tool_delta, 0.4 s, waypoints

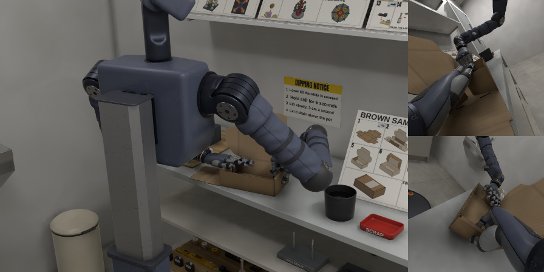R 230 840 1739, -9 99 5, -87 -11 47, 1, tips 14 34 124, 17 52 122, 6 46 61, -11 43 56, -22 41 51. L 65 879 1827, 45 81 -38, -74 58 34, 28, tips 50 -105 74, 26 -143 96, 4 -153 102, -18 -145 97, -40 -123 85. Base. Camera 878, -2 36 93, 100 4 0

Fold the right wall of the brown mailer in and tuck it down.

R499498521499501500499t505531487i504482491m500498501r501500501l501500500 L499506508499502499501t500500501i500500500m500500500r500500500l499501501 B500500501
